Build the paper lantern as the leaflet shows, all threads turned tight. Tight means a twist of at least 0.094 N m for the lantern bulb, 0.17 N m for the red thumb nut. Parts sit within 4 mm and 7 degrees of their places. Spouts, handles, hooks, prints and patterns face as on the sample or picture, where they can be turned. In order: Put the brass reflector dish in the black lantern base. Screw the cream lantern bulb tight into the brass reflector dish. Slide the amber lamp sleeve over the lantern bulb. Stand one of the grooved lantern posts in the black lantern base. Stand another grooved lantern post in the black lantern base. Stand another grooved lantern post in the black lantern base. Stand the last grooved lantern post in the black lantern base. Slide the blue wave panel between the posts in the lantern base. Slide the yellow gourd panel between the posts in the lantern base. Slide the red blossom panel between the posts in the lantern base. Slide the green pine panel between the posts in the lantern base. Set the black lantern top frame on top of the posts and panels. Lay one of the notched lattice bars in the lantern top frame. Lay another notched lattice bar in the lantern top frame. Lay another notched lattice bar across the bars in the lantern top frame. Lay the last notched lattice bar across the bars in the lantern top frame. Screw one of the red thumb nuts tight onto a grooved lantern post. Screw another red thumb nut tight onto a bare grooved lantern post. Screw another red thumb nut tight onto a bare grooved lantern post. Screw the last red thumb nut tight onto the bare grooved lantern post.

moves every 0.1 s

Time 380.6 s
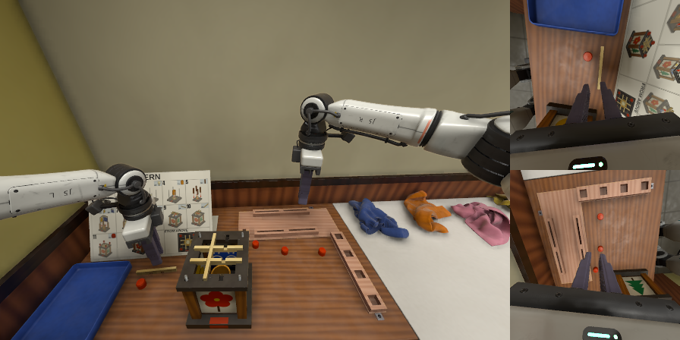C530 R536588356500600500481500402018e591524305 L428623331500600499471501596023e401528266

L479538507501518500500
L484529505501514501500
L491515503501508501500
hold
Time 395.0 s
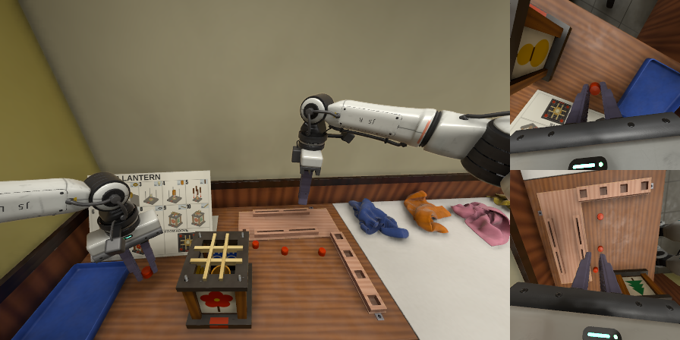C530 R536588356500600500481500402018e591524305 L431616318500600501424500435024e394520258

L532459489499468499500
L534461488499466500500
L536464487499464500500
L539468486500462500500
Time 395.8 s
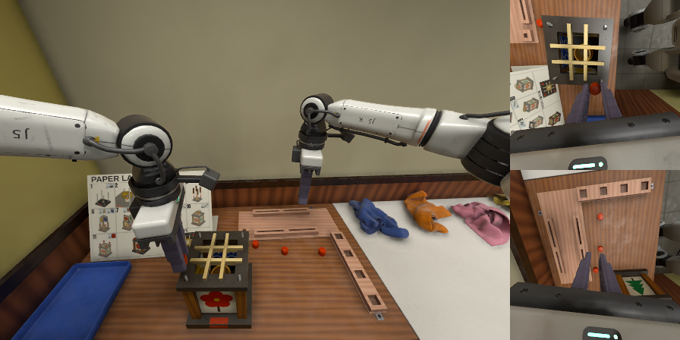C530 R536588356500600500481500402018e590524305 L463587306500600500527500404024e412495257

L515508495500485500500
L506509498
L501504500500499499500
hold
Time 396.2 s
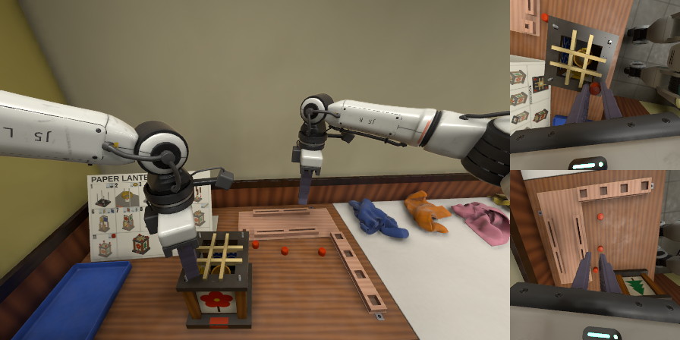C530 R536588356500600500481500402018e591524305 L467590304500600500540500408024e415494258

hold
L495502498
L491504496
L491505496
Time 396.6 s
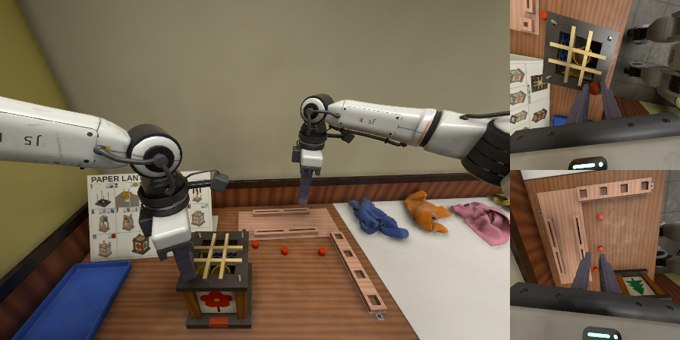C530 R536588356500600500481500402018e591524305 L465591304500600500539500408024e413495258

L494506497
L497507499
L499507500
L500504500
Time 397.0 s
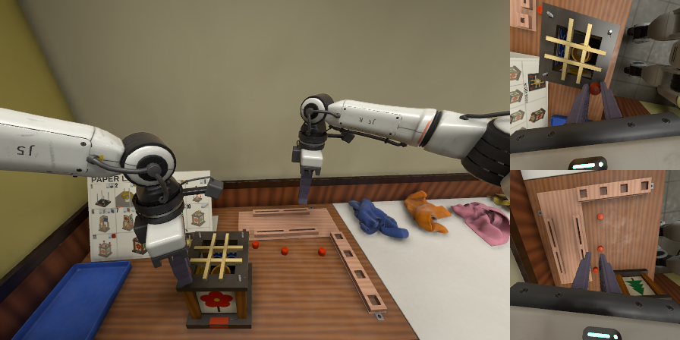C530 R536588356500600500481500402018e591524305 L464594303500600500540500408024e412496258

L500502500
hold
hold
L500503500
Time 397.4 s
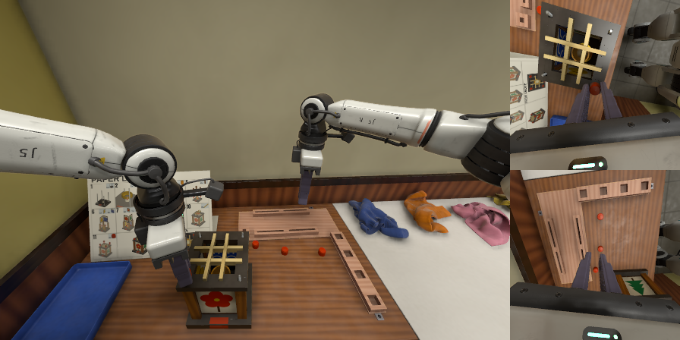C530 R536588356500600500481500402018e591524305 L464594303500600500539500408024e412496258

L500505500500504500500
L500504500500523500500
L500501500500544500500
L500501500500554500500
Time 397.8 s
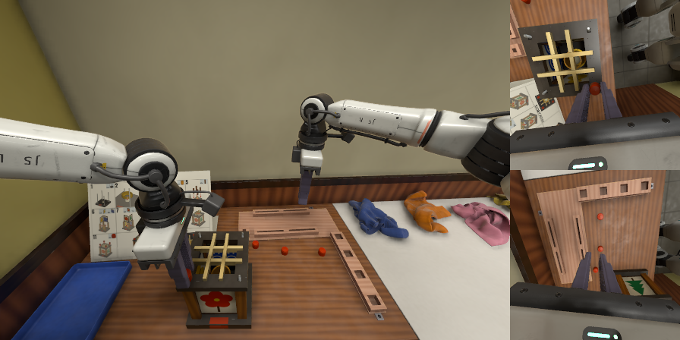C530 R536588356500600500481500402018e591524305 L464596303500600500495500400024e410499259

L500501500500557500500
L500501500500558500500
L500501500500558500500
L500501500500558499500
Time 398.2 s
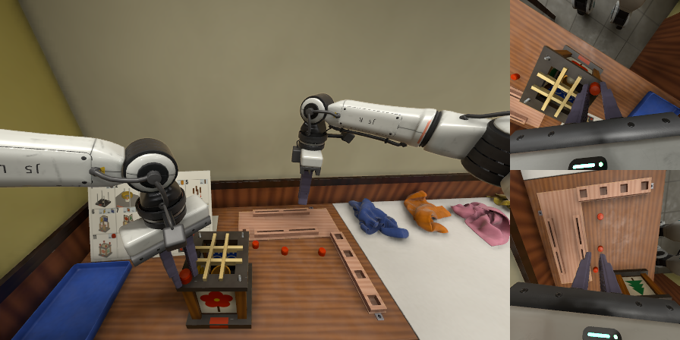C530 R536588356500600500481500402018e591525305 L464596303500600500419500441024e406506261

L500501500500558499500e493512502
L499501500500559500500
L499501500500559500500
L499501500500558500500
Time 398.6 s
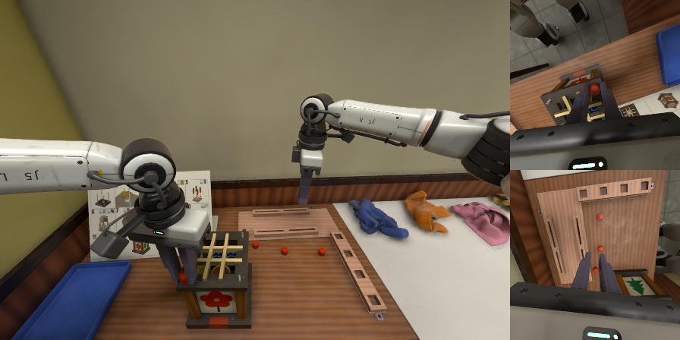C530 R536588356500600500481500402018e591524305 L463596303500600500404500527024e403512262

L499501500500558500500e496510502
L499501500500558500500
L499501500500558500500
L499501501499558500500
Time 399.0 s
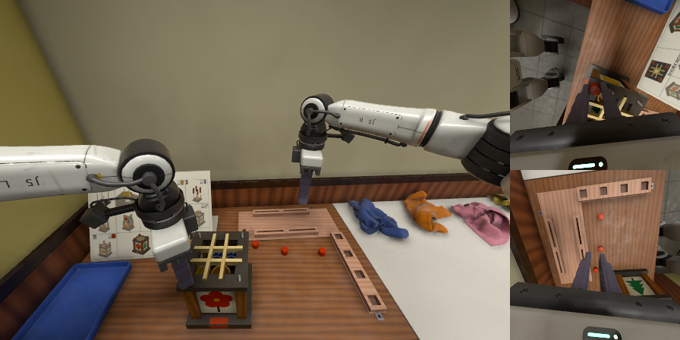C530 R536588356500600500481500402018e591524305 L463596303500600500461500592024e401516263

L499501501499558500500e499508502
L499501501500558500500
L500501501500558500500
L500501501500558500500
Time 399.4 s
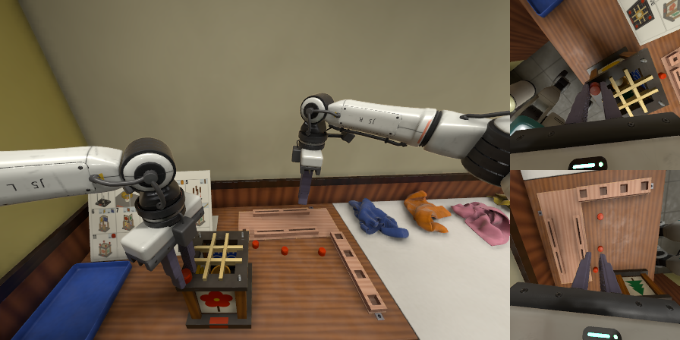C530 R536588356500600500481500402018e591524305 L463596303500600500547500588024e400520264

L500501501500558500500e498507501
L500501501500558500500
L500501501500558500500
L500501501500558499500e499507501
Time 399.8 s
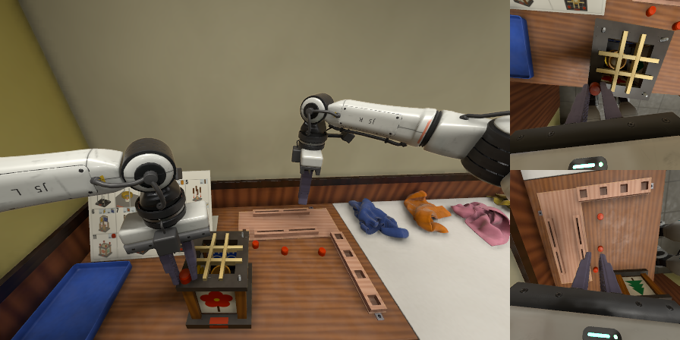C530 R536588356500600500481500402018e591524305 L464596303500600500598500518024e399524265

L500501501500559500500
L500501500500559500500
L500501500500555500508
L500501500500539500500e499503500
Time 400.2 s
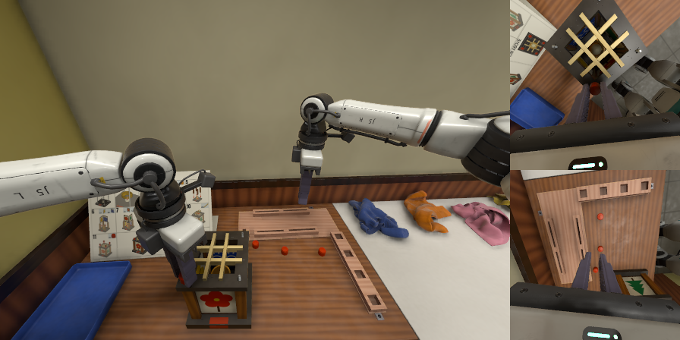C530 R536588356500600500481500402018e591524305 L464596303500600500579500439024e399527265

L500501500500521500500
L500501500500508500500
hold
hold
L500500500500500500500
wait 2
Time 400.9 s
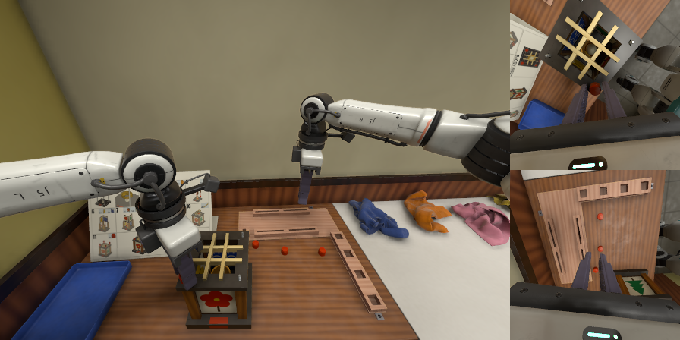C530 R536588356500600500481500402018e591524305 L464596303500600500571500430032e399527265

L500500500500477500500
L500499500500453500500
L500499500500444500500e500491498
L500500500500443500500
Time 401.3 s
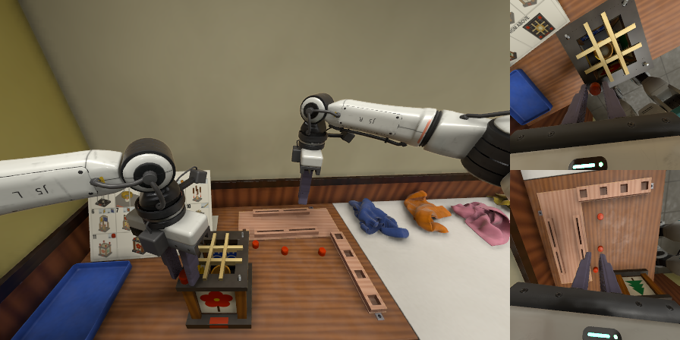C530 R536588356500600500481500402018e591524305 L463596303500600500598500480032e399525264

L501500500500442500500
L500500500500442500500
L500499500500442500500e501491498
L500499500500442500500
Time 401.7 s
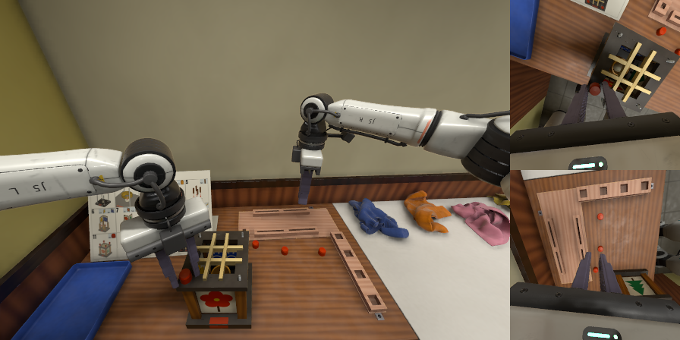C530 R536588356500600500481500402018e591524305 L464596303500600500577500563032e400522264

L500500500500442500500
L500500500500442500500
L500499500500442500500e502489498
L500499500500441500500
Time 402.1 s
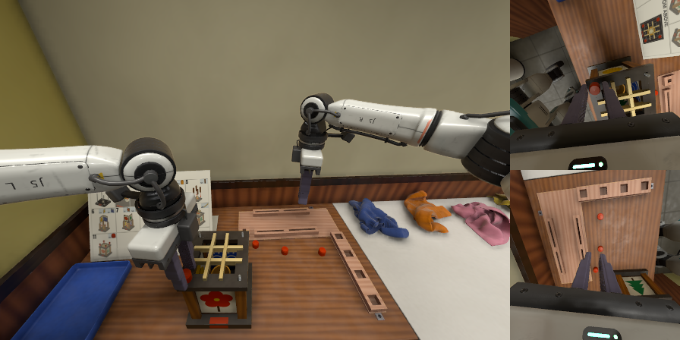C530 R536588356500600500481500402018e591524305 L464596303500600500499500600032e401518263

L500500500500441500500
L500500500500442500500
L500499500500442500500e504487497
L500500500500442500500
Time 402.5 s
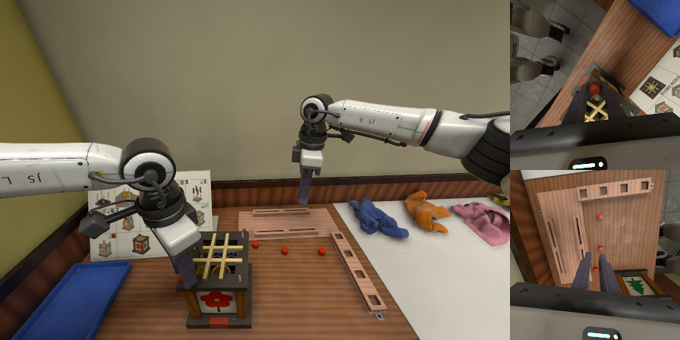C530 R536588356500600500481500402018e591524305 L464596303500600499421500561032e402514262

L500500500500442500500
L500500500500442501500
L500499500500442501500
L500499500500442500500e506485496
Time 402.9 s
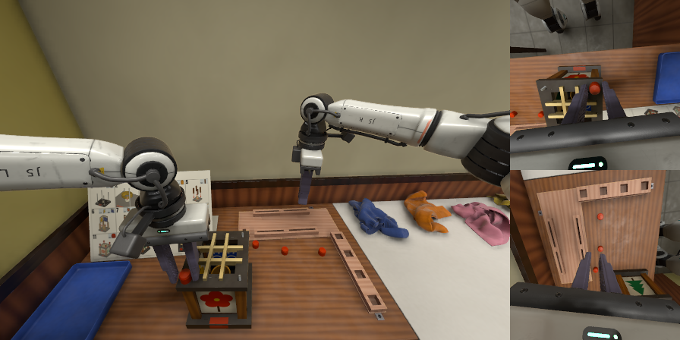C530 R536588356500600500481500402018e591524305 L463595303500600500403500476032e404509262

L500500500500442500500
L500500500500442500500
L500499500500442500500
L500499500500442501500
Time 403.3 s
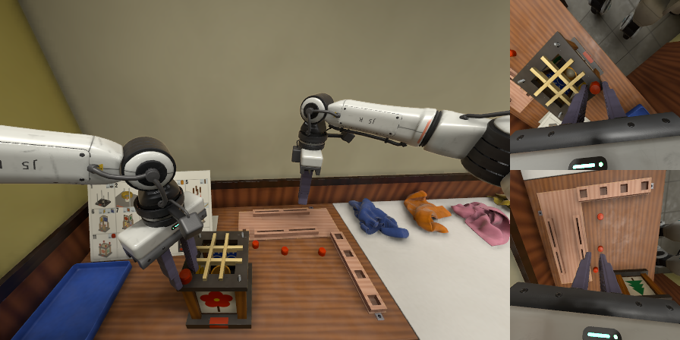C530 R536588356500600500481500402018e591524305 L463595303500600500458500409032e407503260

L501500499500442501500
L500500500500445500497e512483495
L500500500500461500500
L500499500500479500500
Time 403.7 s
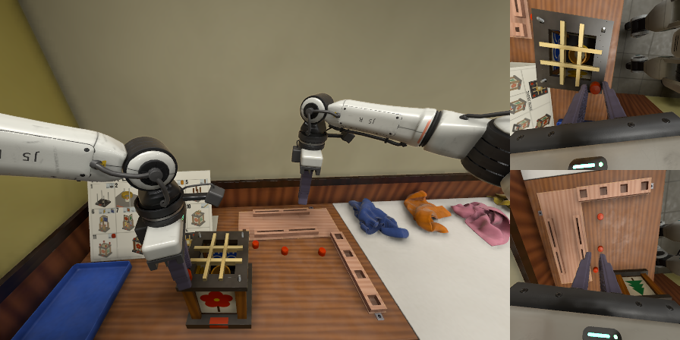C530 R536588356500600500481500402018e591524305 L464595303500600500533500406032e412497258

L500500500500492500500
L500500500500498500497
hold
L500500500500500500497
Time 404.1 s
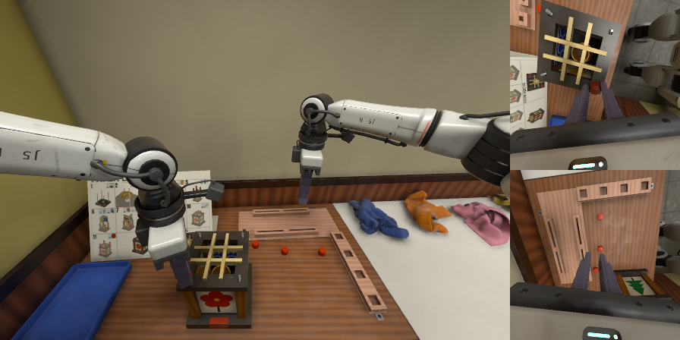C530 R536588356500600500481500402018e591524305 L464595303500600500540500408026e412496258

hold
L500500500500501500497
hold
L500500500500500500497
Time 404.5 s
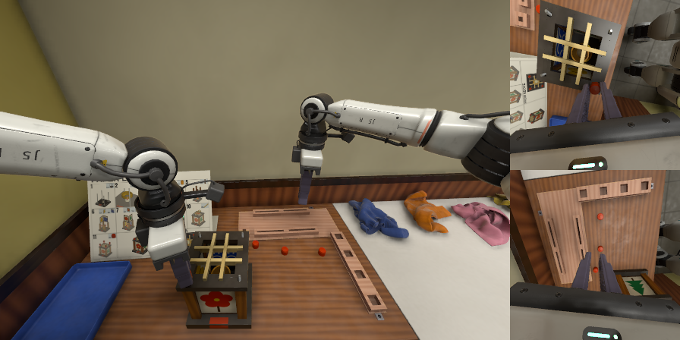C530 R536588356500600500481500402018e591524305 L464595303500600500540500408023e412496258

hold
L500500500500504500500
L500500500500523500500
L500500500500544500500
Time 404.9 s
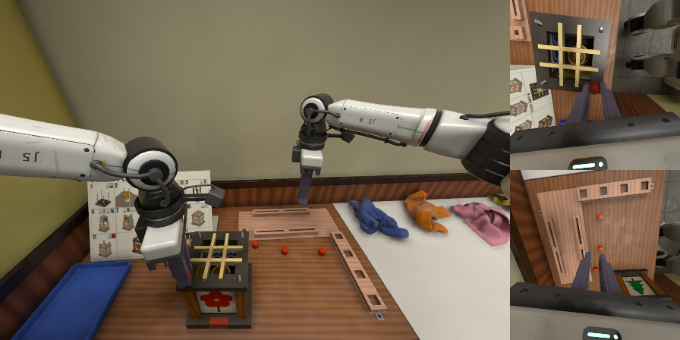C530 R536588356500600500481500402018e591524305 L464595303500600500516500401023e411497258

L500500500500554500500
L500500500500557500500
L500500500500558500500
L500500500500559499500
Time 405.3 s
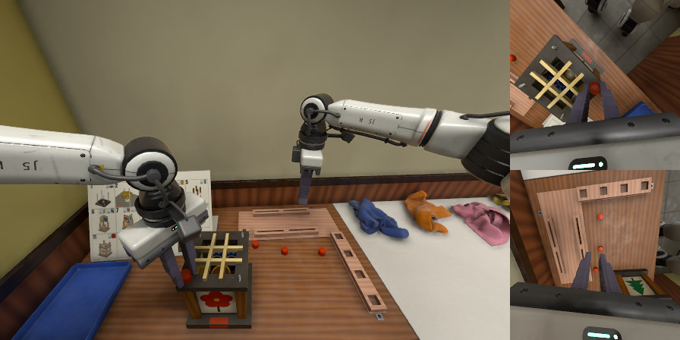C530 R536588356500600500481500402018e591524305 L464595303500600500434500425023e406504260

L500500500500559499500
L500500501500558500500e495511503
L500500501500558500500
L500500501500558500500
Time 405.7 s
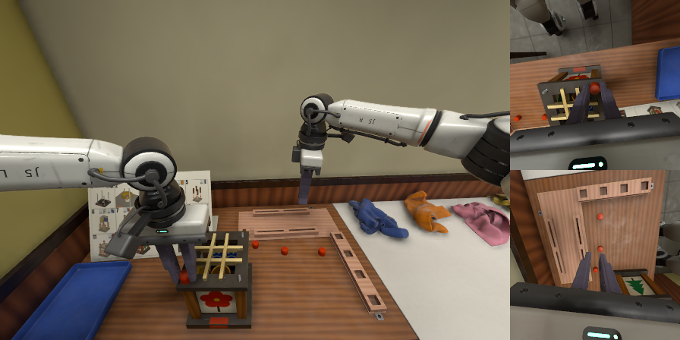C530 R536588356500600500481500402018e591524305 L464595303500600500400500505023e403510262

L500500501500558500500
L500500501500558499500
L500500501500558499500e496509501
L500500500500558500500
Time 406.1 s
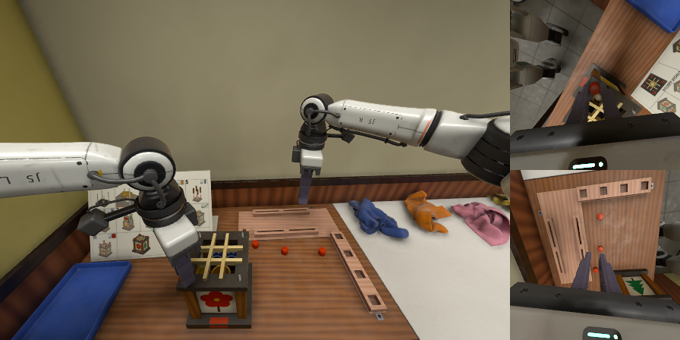C530 R536588356500600500481500402018e591524305 L464595303500600500441500581023e401515263

L500500500500558500500
L500500500500558500500
L500500500500559500500e498507501
L500500500500559499500
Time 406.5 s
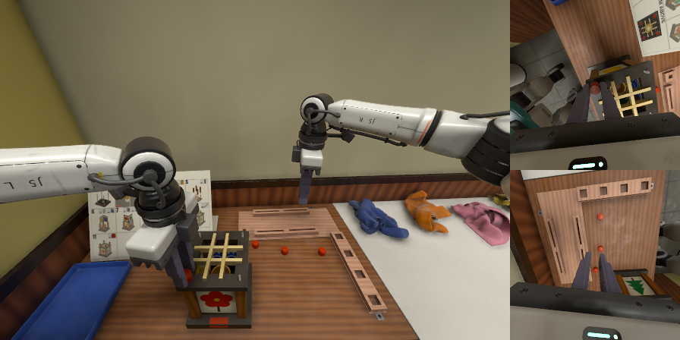C530 R536588356500600500481500402018e591524305 L464595303500600500527500596023e400519264

L500500500500558500500
L500500500500558500500
L500500500500558500500e499506501
L500500500500558500500
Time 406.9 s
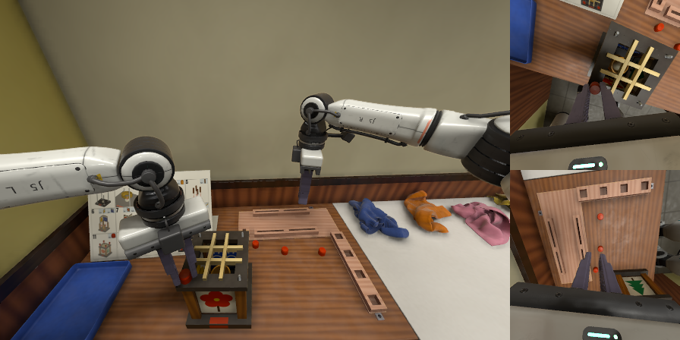C530 R536588356500600500481500402018e591524305 L464595303500600500592500540023e399523264

L500500500500558500500
L500500500500558500500
L500501500500558500500e500504501
L500501500500555500509
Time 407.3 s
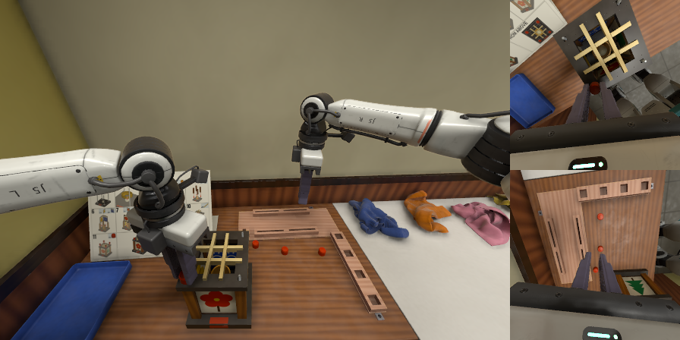C530 R536588356500600500481500402018e591524305 L464595303500600500589500454023e399526265

L500500500500539500500
L500500500500521500500
L500500500500509500500
hold
